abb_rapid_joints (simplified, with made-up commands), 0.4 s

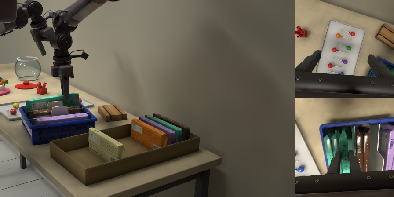R joints 83 20 -121 109 -62 -21 18, 345 -71 128, 6 -3 -100, -38 -93 0, 18. L joints -9 1 -9 125 -1 -93 10, 451 162 241, 37 -6 -93, -2 -100 6, 110. Torso joints 857. Base. Camera -587 -1284 564, 73 62 -28, 66 -75 4
T_ROB_R: MoveAbsJ [82.6,20.4,-120.6,108.7,-61.5,-20.6,18.5], v10, fine, tool0;
T_ROB_R: g_MoveTo 18.2;
T_ROB_L: MoveAbsJ [-9.5,1.1,-8.9,125.1,-1.1,-93.2,9.8], v10, fine, tool0;
T_ROB_L: g_MoveTo 110.0;
Set_torso [857.0];
Set_base [0.0,0.0,0.0];

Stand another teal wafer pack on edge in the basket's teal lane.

T_ROB_R: MoveAbsJ [80.0,18.4,-122.9,104.3,-57.8,-21.5,16.1], v80, fine, tool0;
T_ROB_R: g_MoveTo 15.0;
Set_base [-0.1,0.1,0.0];
